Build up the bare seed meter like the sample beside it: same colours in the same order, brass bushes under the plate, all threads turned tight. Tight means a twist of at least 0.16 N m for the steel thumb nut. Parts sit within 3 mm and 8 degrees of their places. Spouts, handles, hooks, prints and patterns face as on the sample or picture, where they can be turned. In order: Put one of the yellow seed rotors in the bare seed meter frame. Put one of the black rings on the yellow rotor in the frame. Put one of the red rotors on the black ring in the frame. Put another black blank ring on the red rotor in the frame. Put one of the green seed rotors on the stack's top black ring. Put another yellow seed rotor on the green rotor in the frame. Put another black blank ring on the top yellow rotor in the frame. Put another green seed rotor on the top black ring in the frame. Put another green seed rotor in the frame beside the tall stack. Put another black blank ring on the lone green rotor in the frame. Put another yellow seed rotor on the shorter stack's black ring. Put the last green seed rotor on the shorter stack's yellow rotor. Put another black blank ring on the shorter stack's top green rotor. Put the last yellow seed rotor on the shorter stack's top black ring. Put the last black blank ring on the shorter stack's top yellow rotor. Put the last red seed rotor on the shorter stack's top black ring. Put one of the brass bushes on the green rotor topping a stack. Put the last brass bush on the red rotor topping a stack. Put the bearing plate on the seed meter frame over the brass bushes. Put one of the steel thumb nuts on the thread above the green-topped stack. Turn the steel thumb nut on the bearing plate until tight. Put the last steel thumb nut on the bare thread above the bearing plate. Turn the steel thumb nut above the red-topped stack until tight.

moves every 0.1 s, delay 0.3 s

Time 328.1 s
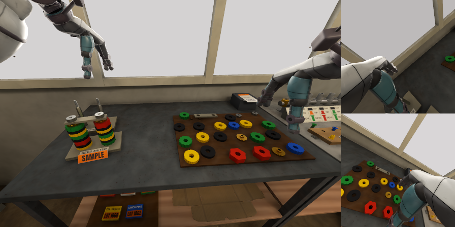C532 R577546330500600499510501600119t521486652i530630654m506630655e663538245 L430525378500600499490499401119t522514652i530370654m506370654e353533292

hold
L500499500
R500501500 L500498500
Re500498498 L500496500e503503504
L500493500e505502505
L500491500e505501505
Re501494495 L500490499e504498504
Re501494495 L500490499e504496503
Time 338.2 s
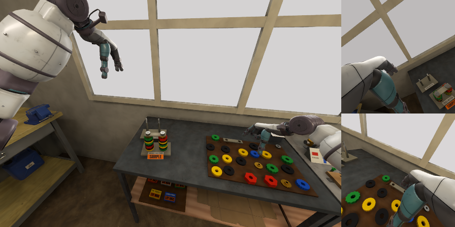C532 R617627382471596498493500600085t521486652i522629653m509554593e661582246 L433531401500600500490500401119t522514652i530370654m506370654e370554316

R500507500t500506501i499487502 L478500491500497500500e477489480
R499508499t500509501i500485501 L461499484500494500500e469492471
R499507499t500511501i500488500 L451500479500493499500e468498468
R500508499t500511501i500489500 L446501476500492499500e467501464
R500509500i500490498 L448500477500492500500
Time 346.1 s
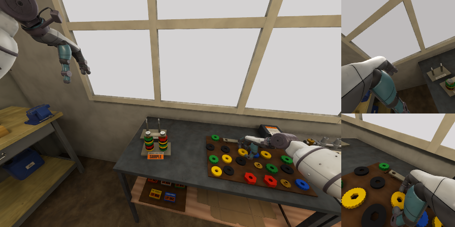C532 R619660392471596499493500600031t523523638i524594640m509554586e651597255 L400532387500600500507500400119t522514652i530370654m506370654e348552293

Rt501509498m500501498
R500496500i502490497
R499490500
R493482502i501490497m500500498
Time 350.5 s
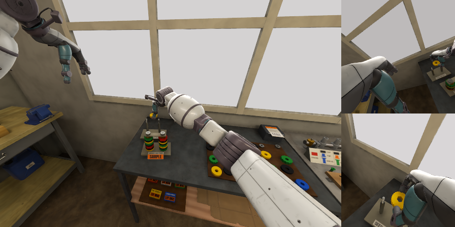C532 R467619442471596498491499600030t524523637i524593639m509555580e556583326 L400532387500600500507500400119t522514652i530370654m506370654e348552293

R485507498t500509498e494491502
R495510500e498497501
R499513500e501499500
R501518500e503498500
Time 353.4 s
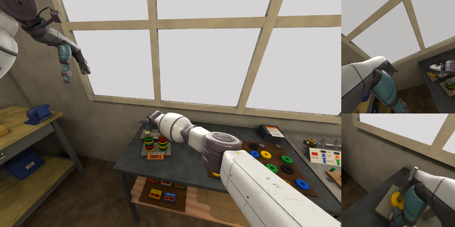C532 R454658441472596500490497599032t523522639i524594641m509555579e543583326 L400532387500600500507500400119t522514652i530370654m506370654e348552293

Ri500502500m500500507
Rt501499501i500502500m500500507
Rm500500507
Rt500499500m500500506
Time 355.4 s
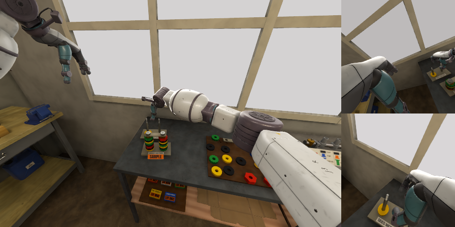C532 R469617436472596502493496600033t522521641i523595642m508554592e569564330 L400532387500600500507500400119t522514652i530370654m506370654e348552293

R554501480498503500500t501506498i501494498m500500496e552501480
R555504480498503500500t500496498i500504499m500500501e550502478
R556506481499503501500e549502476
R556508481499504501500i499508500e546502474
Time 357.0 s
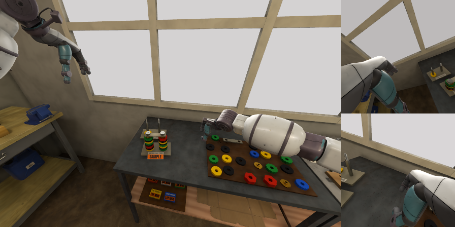C532 R553636406471596505515499599034t523521638i523596640m508554593e639570290 L400532387500600500507500400119t522514652i530370654m506370654e348552293

R516522495500502500500
R508512497
R503505499
hold
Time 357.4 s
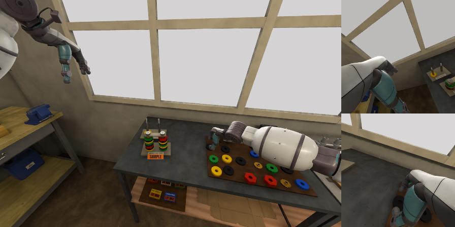C532 R566650401471596506519500598034t523521638i523596640m508554593e645574281 L400532387500600500507500400119t522514652i530370654m506370654e348552293

R500501500
hold
hold
R501506505
R502512510
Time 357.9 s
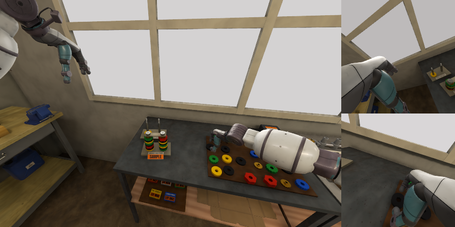C532 R567652400471596506519500598034t523521638i523596640m508554593e646576280 L400532387500600500507500400119t522514652i530370654m506370654e348552293

R502516511500499500500
R502515509
R502514506e496503504
R501512502
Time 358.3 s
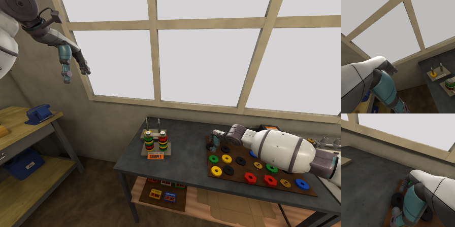C532 R568655403471596506519500598034t523521638i523596640m508554593e645577281 L400532387500600500507500400119t522514652i530370654m506370654e348552293

R501507501500500500500
R500503500
hold
Rt500502496i500498497
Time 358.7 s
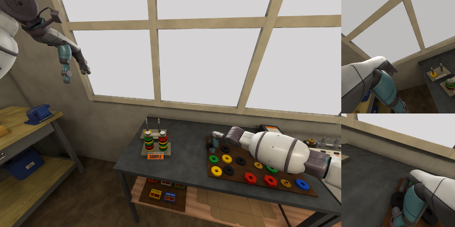C532 R568660404471596505519500598034t523521638i523596640m508554593e643579283 L400532387500600500507500400119t522514652i530370654m506370654e348552293

Rt501506495i501495495
hold
Ri501496498
Rt499500502i500497500
Rt499504501i501492499m500500497
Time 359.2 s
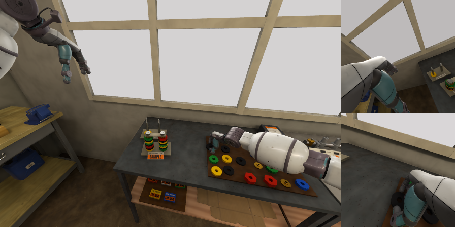C532 R568661405471596505518500598029t524524634i524593637m508554593e642579283 L400532387500600500507500400119t522514652i530370654m506370654e348552293

Rt500509500i502489498m500499496
Rt501512498i502489497
Rt501512497m500500496
Ri501489496m500500496
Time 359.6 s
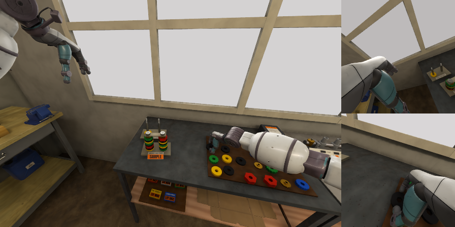C532 R568661405471596505518500598029t524523636i524592637m508554592e642579283 L400532387500600500507500400119t522514652i530370654m506370654e348552293

Rm500500496
R500500500m500500496
hold
Rm501500496
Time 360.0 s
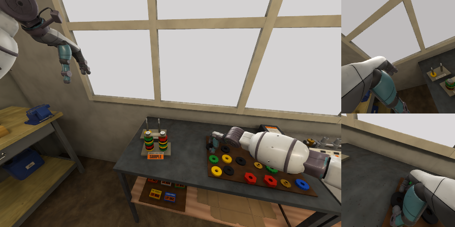C532 R568660405471596505518500598029t524524636i525592637m508554586e642579283 L400532387500600500507500400119t522514652i530370654m506370654e348552293

hold
Rm500501497
hold
hold
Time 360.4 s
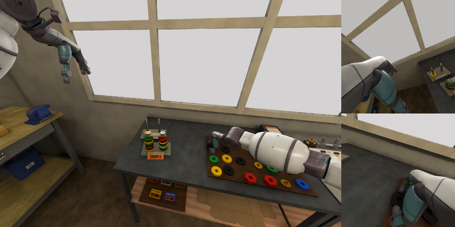C532 R568660405471596505518500598029t524524636i524592637m509554582e643579283 L400532387500600500507500400119t522514652i530370654m506370654e348552293

R500494500m500501499
R499486500
R496473502
R491465503500499500500
R481458507500498500500e497482511
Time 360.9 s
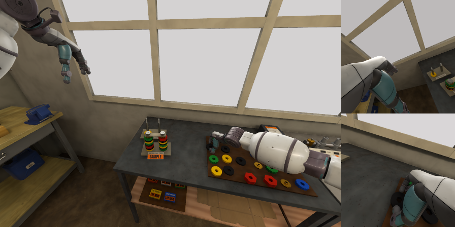C532 R568660404471596505518500598030t524524636i524592637m509555579e643579283 L400532387500600500507500400119t522514652i530370654m506370654e348552293

R472457510500497500500e492481517
R463460514500496500500e485484524
R457467516499496500500e479490527
R452474517499496500500e473493531
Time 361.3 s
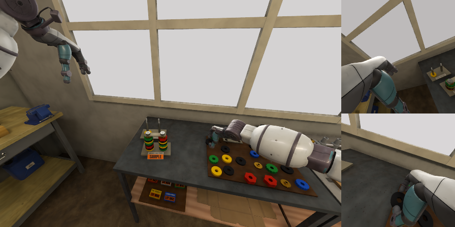C532 R565647406471596505517500598030t524524636i524592637m509556579e643574284 L400532387500600500507500400119t522514652i530370654m506370654e348552293

R450476518500496500500e470493531
R449479518500496500500e468494531
R449480518500496500500e466494531
R449480518501496500500e465493530
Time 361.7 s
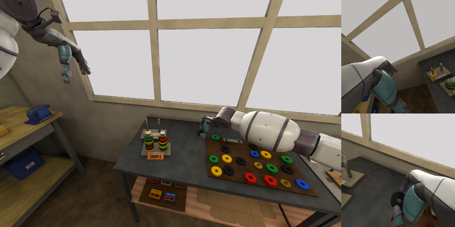C532 R548633412471596503512500599030t524524636i524592637m509556579e635569295 L400532387500600500507500400119t522514652i530370654m506370654e348552293

R450479519501496500500e463492528
R449481519500497500500e461493527
R448484519500497500500e458494527
R447489518501496500500e456496525
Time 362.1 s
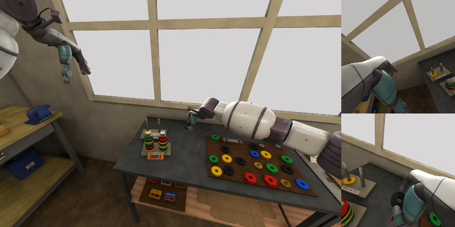C532 R528625419471596501506500600030t524524636i524592637m509556579e622566307 L400532387500600500507500400119t522514652i530370654m506370654e348552293

R447490519501496500500e454496523
R446494520501496500500e451497522
R446501519500496500500e448500520
R446506519501497500500e446503518
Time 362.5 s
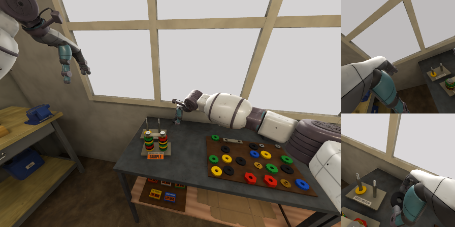C532 R507619427471596500501501600030t524524636i524592637m509556579e605564318 L400532387500600500507500400119t522514652i530370654m506370654e348552293

R447506520501497500500e445502514
R451510517501497500500e446504511
R457510515501497500500e450504508
R469507511501498500500e463503505
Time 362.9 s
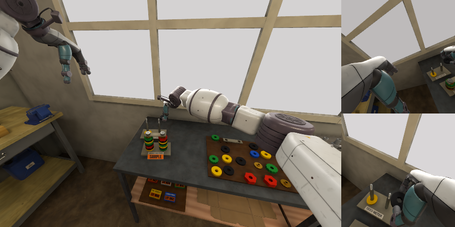C532 R485617435471596498495501600030t524524636i524592637m509556579e584563327 L400532387500600500507500400119t522514652i530370654m506370654e348552293

R481506507501499500500
R493503504
R498500502
R500500501
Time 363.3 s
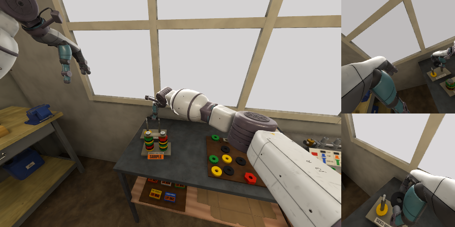C532 R467621441471596496491501600030t524524636i524592637m509556579e564564331 L400532387500600500507500400119t522514652i530370654m506370654e348552293

hold
hold
Rt500512496i502490497
hold
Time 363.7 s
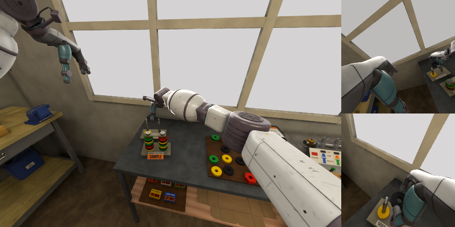C532 R465622442471596497491500600030t524524636i524592637m509556579e561565331 L400532387500600500507500400119t522514652i530370654m506370654e348552293

hold
R491500499500499500500
R480501498500498500500
R473502497t500510497i501490498
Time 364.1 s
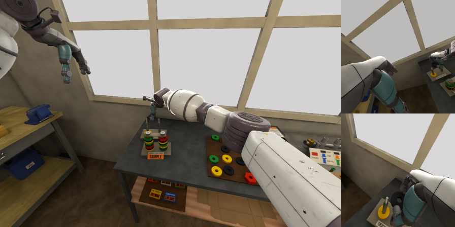C532 R465622442471596497491500600030t524524636i525592637m509556579e561565331 L400532387500600500507500400119t522514652i530370654m506370654e348552293

R474503498500499500500i501491498
R484507499
R493513499
R501521500e496508499
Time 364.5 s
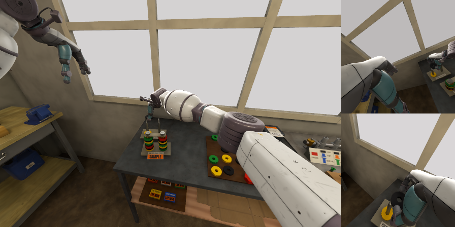C532 R459622441471596497489500599030t524524636i525593637m509556579e555565331 L400532387500600500507500400119t522514652i530370654m506370654e348552293

R500525500e496509498
R500523500
R499520500
R500518501
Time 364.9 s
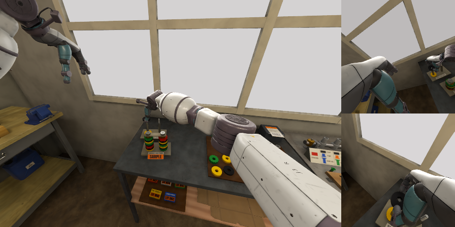C532 R455627441471596496489500599029t524524635i525593637m509556579e551568331 L400532387500600500507500400119t522514652i530370654m506370654e348552293

R500522500
R501530501
R500532501
R500533501
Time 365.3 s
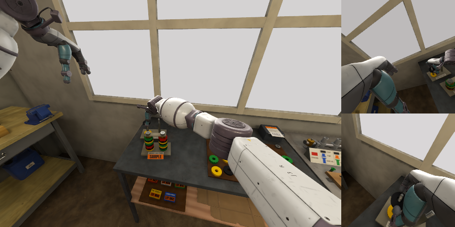C532 R454635441471596497489500599030t524523635i525592637m509556579e549571330 L400532387500600500507500400119t522514652i530370654m506370654e348552293

R500533500
R500528501e489510496
R500523501
R500512501
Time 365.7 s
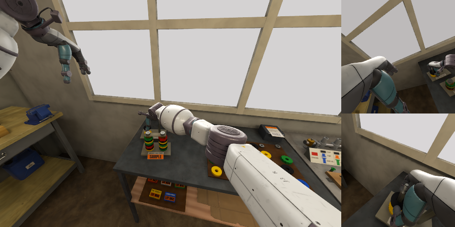C532 R454647441471596496489500599030t524523635i525592637m509556579e546578328 L400532387500600500507500400119t522514652i530370654m506370654e348552293

hold
hold
R500500501
hold
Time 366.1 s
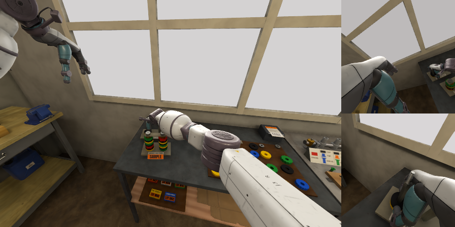C532 R454656441470595497489500599030t524523635i525592637m509556579e542581327 L400532387500600500507500400119t522514652i530370654m506370654e348552293

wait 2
R500501500t501509497i500494498
Rt500504499i500497499
Rt500500501i500500501
Rt500499502i500501502
Rt500498503i500501503
Rt498499502i500502503
Rt498497505i499502505
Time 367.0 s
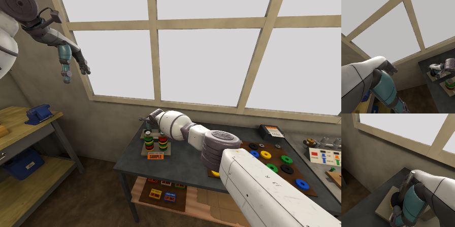C532 R454656441471596497489500599030t524523635i525592637m509556579e543581327 L400532387500600500507500400119t522514652i530370654m506370654e348552293

Rt499494509i498503508m500499503
R500501500i497505508m500499507
Rt498499504i498505505m500500507
Ri499502500m500500508
R500499500t500501500m500500507
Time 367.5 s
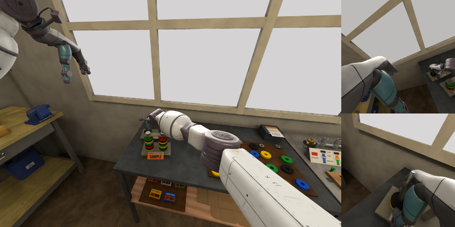C532 R454656441471596497489500599037t522519642i524596644m509555579e542582327 L400532387500600500507500400119t522514652i530370654m506370654e348552293

Rm500499506
R500499500
R500499500
Rt500499499
